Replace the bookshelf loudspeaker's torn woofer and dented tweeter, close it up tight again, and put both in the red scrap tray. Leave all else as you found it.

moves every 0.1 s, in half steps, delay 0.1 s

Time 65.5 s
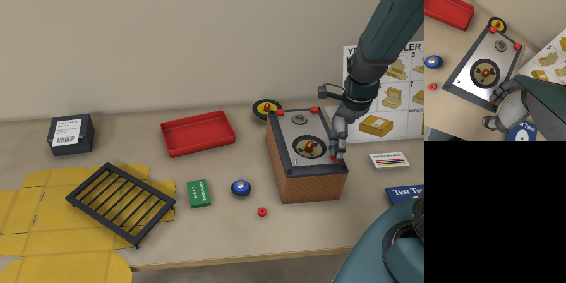C543 R576669413496580441506559580034t515521624i524570625m506570625e578535374

R511510499498378500500i500510501m500510502
R510510500498376500500
R509510504496376499500
R509512506496376499500i501510501m501510502
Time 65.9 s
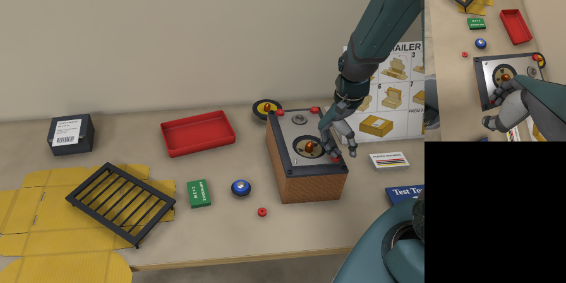C543 R579669414544580460442559555035t515521624i524571625m506572625e576535375

R506512508498378500500
R504512507498378500500
R504510509498378500500
R502512509498378500500
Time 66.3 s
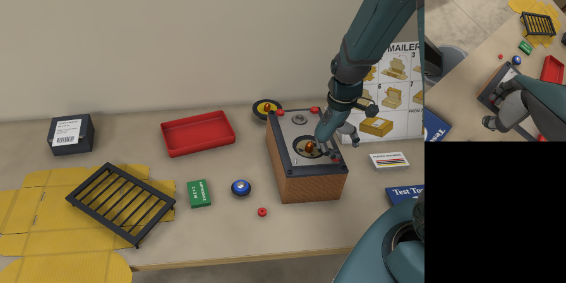C543 R580669418560580510421560489035t515521624i524571625m506572625e573535374

R500512508498376500500
R496512507498376500500i501510502
R497510505498386500500m501510502
R498498500498426500500
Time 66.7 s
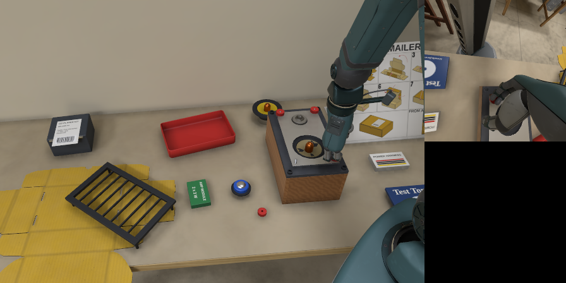C543 R579669421536579549452561437036t515521624i524572625m506572625e573533372

R500488494
R500490492500492500500
R499494496m500501500
Ri500500499m499493498
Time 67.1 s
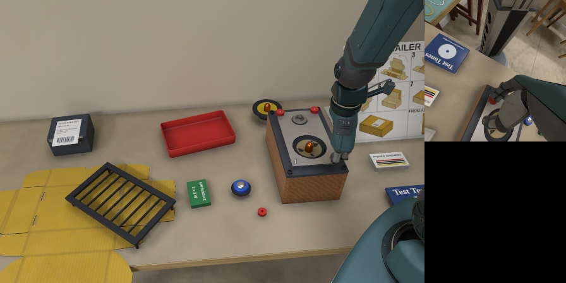C543 R577667421513580559483560422045t515521624i524580627m507581627e574531369

Ri500494498m499492498
R500500500500508500500i499492499m500493499
R502500499500550500500
R502500499500594500500i500496500
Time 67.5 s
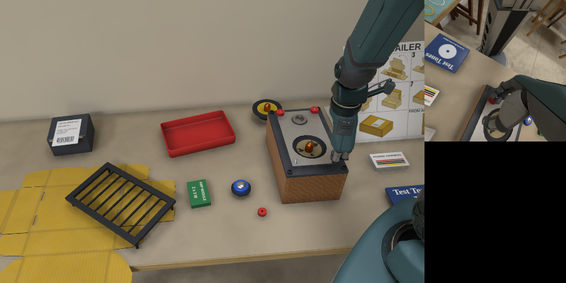C543 R577667421514580559482560422039t515521624i524576626m506574625e573531369

R502502499500616500500
R502502499500620500500
R503500497500620500500
R501500494500620500500
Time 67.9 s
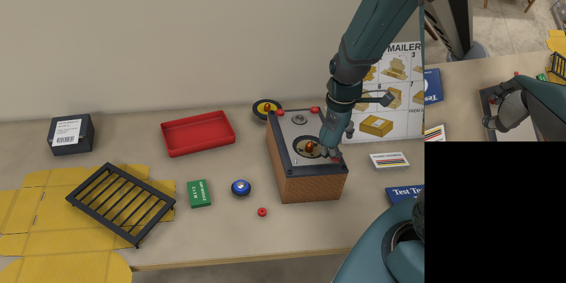C543 R579667419547580538438560450036t515521624i524572626m507572625e573532371

R501500496500620500500
R499500496500622500500
R499500496500620500500
R499500496500620500500
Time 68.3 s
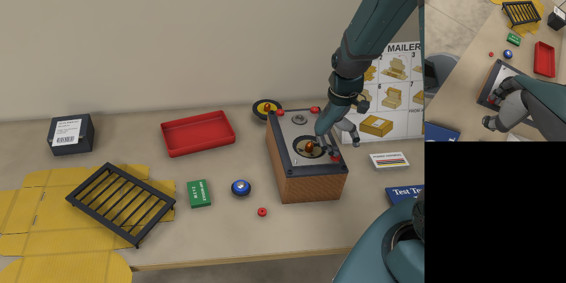C543 R580667416557580480424560526036t515521624i524572626m507572625e574534373

R497500497500620500500
R497500497500620500500
R496500499500620500500
R496500499500620500500
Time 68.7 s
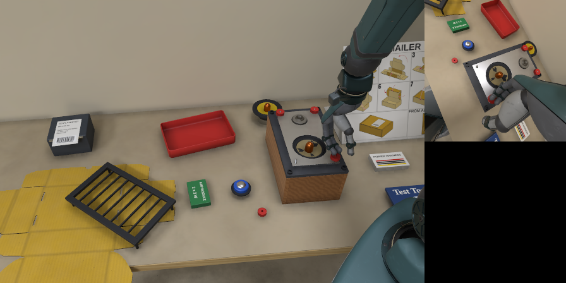C543 R578667414521580443473561575036t515521624i524572626m507572625e577534374

R496500501500622500500
R494500500502620500500
R495500503502620500500
R497500503500620500500
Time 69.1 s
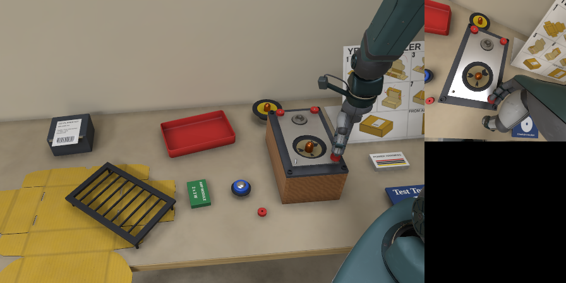C543 R575667414469580449541560568036t515521624i524572626m507572625e579533372

R497500503500622500500
R497502503500622500500
R499500504500620500500
R501500504500620500500
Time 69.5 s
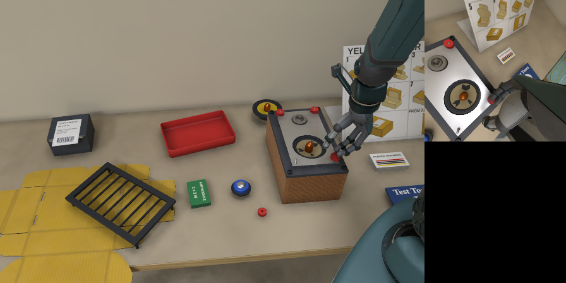C543 R573667417440580493579560510036t515521624i524572626m507572625e579531370

R501500504500620500500
R501500504500620500500
R503504503500622500500
R503508503500614500500
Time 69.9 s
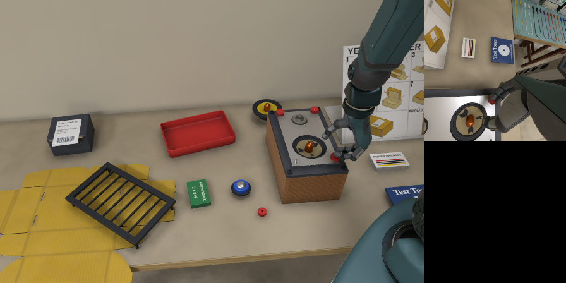C543 R574667420456580542558560445036t515521624i524572626m507572625e577530368

R500514506500572500500
R500520508500518500500
R497514505500454500500
R493508502500406500500i500503500
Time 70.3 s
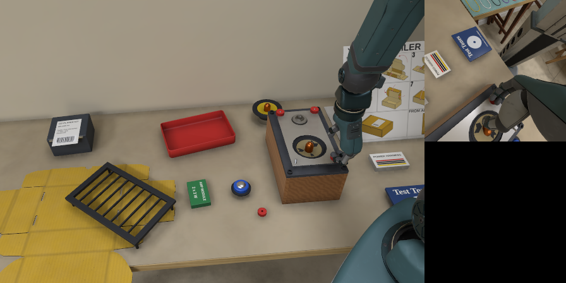C543 R575669421483580558523560424034t515521624i524570625m507570625e575532371

R492508500500384500500m500504501
R493506496500380500500i500505501m500505501
R494506492500378500500i500506501m500506501
R496506491500378500500m500507502
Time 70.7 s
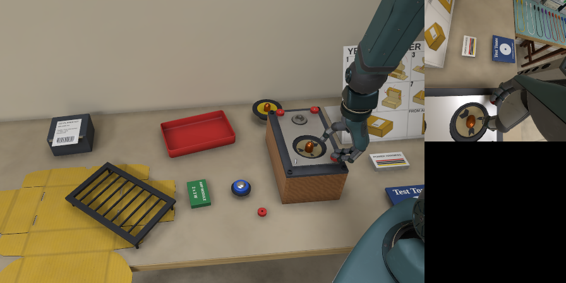C543 R573669419448580530569560460033t515521624i524569624m506569624e577532371

R499508489500378500500i500507501m500507502
R499508489500378500500m500508502
R503508488500378500500i500508502m500509502
R505508489500378500500
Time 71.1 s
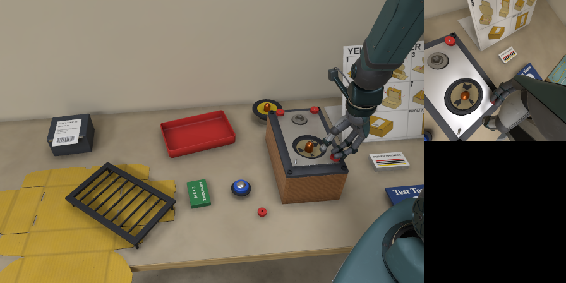C543 R572669417442580485577560519033t515521624i524569624m506569624e579533372

R507508489500378500500i500509502m500510503
R509508490500378500500
R510508494498378500500i501510502m501510503
R511510497498378500500
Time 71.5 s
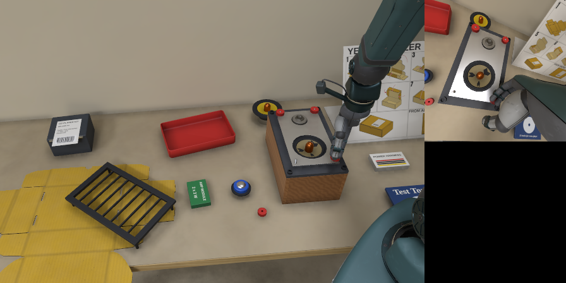C543 R575669413481580444526559576034t515521624i523570625m506570625e579534374

R513510499498380500500i501510501m501510502
R512510501498380500500i501511501m501511502
R510510502498378500500
R509508504498386500500i501511501
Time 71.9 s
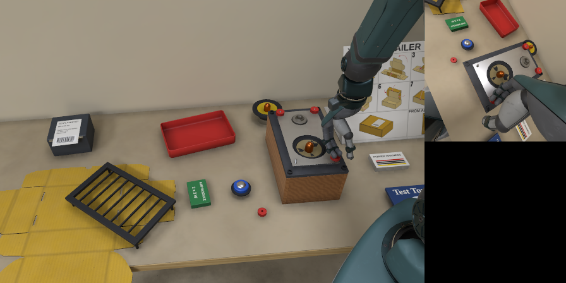C543 R578669413532580450458559569035t515521624i524570625m507571625e577535375

R503498505496426499500i501512501m500511502
R497488505
R495490505498494500500m500508502
R498496501i500504500m500503501
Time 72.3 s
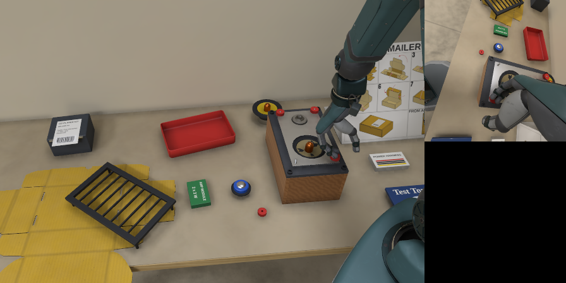C543 R580668415553580472429560537042t515521624i524577626m507578626e575535374

Ri500501500m500496499
Ri500498500m500494499
Ri500496500m500493499
Ri500494500m500495499
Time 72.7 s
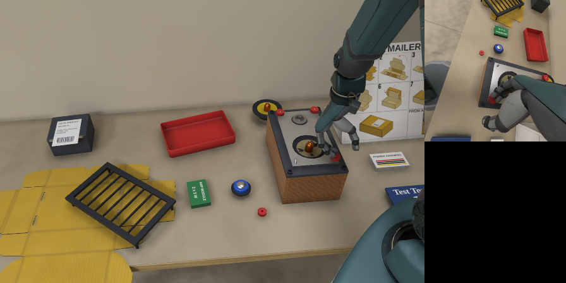C543 R579667415554580473429560536043t515521624i524580626m507577626e575534374

Ri499494499
hold
hold
Ri500499500
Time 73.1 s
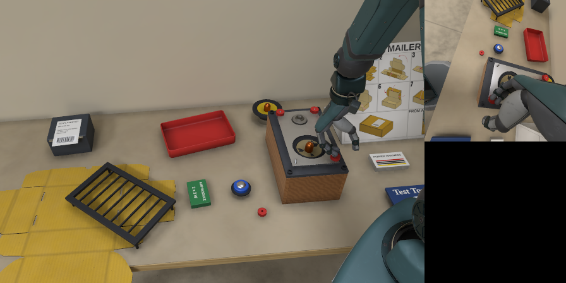C543 R579667415554580473429560536037t515521624i524574625m507573625e575534374

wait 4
R500502500518530502500
R500504500534562504500
R499506498543578511500
R498508500547582518500
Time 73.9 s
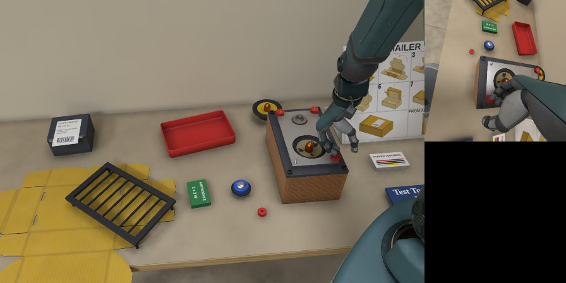C543 R579668416546584471438554558037t515521624i524573625m507573625e575532371

R496510501550582525500
R496510501550578531500
R496510501545568534500
R497510503536552530500
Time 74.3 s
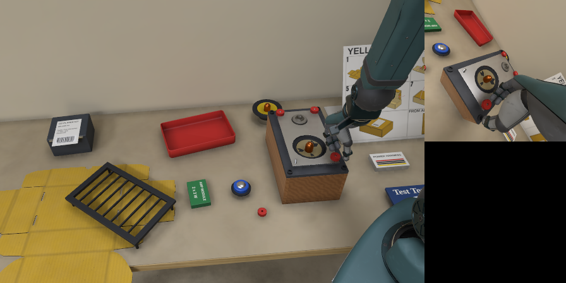C543 R577670416516598485481518596037t515521624i524573625m507573625e577530368

R499514504520530517500
R500518502
R500520500
R500518500500500500500t500505500i500494500m500494500
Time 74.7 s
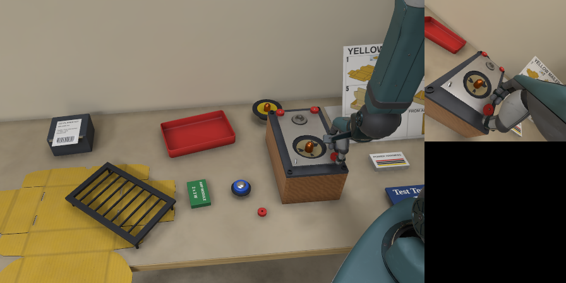C543 R576673417500600500504500600037t515521624i524573625m507573625e578534373

R500510500t500511500i500488500m500488500
Rt500511500i500488500m500488500
Rt500509500i500494500m500494500
Rt500499500i500499500m500499500
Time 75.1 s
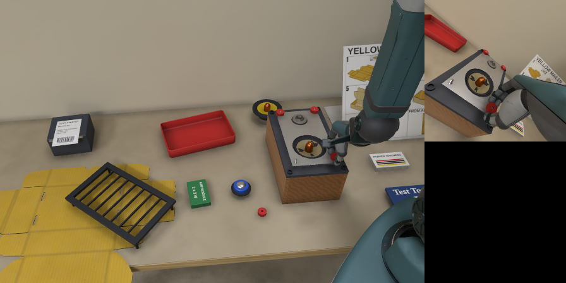C543 R576675417500600500505500600022t515528624i524565626m507565626e578536375

Rt500503499i499498499m500498499
Rt501507497i499495498m500496498
Rt501510497
hold
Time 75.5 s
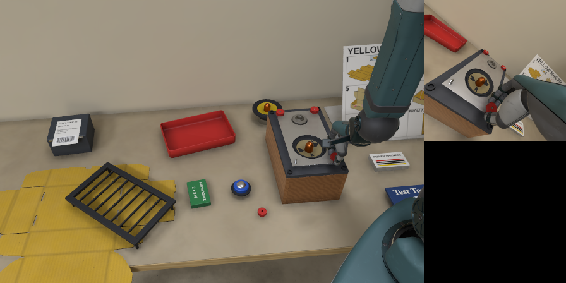C543 R576675417500600500504500600017t515530624i524562625m507561625e578536375

Rt501510497i499494498m499495498
R500498500t501509498
R500492500
R500488500
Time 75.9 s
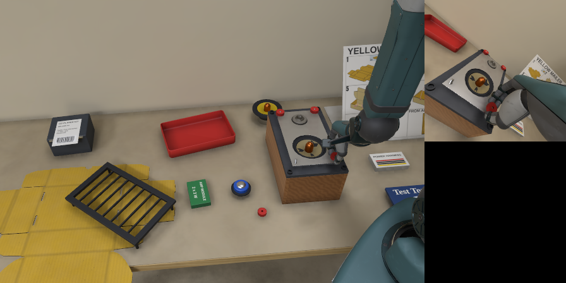C543 R576675417500600500504500600016t515531624i524562625m506561625e578536375

hold
R500496500
hold
hold
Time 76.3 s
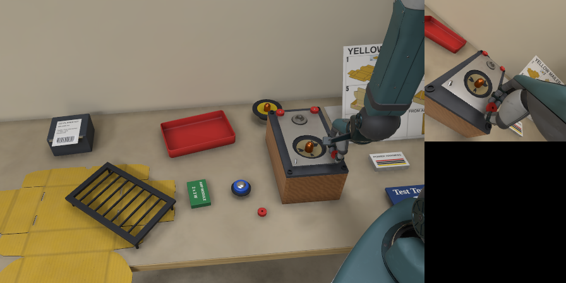C543 R576674417500600500504500600016t515530624i524561625m506561625e578534373

R500486500
R494472499500498500500
R472466495500492500500
R445470490500484500500
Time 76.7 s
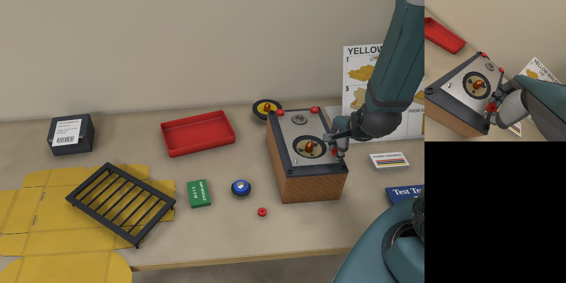C543 R576671417500600500504500600016t515530624i524561625m506561625e578532370

R419480486500476500500
R400492479500472500500
R394500472500470500500
R391500465500468500500
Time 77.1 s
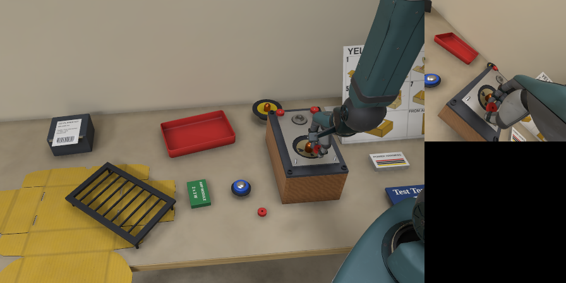C543 R563666415500600500491500600016t515530624i524561625m506561625e570528365

R393500457500468502500
R397500452500470502500
R398502446500468502500
R401510441500468502500t500510498
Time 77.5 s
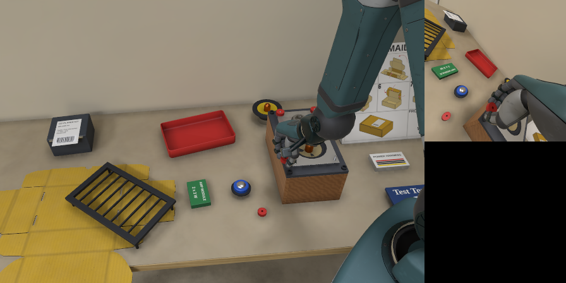C543 R539666406501600500466500594016t515530624i524561625m506561625e559528362

R415532442500472502500
R431558448500476502500
R453584466500484502500
R474600479500492502500
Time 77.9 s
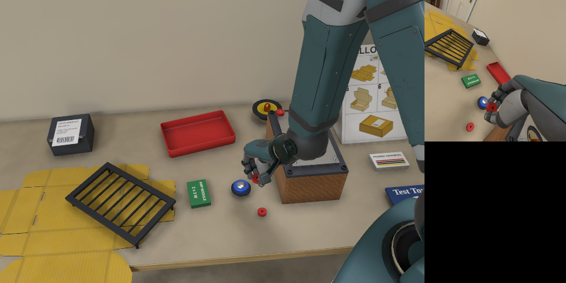C543 R522673395500600500447500585016t515530624i524561625m506561625e547533363

R488608491
R495606495500498500500
R499596498
R500582500
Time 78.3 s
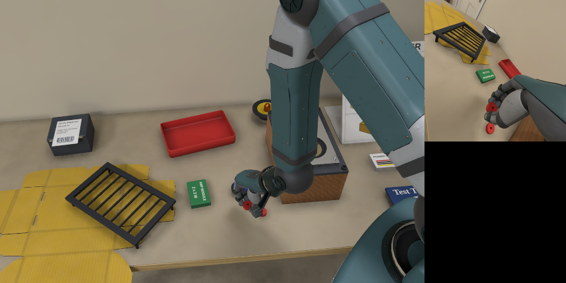C543 R519695393500600500443500582016t515530624i524561625m506561625e534554377

R500556500
R500532498
R500514498
hold
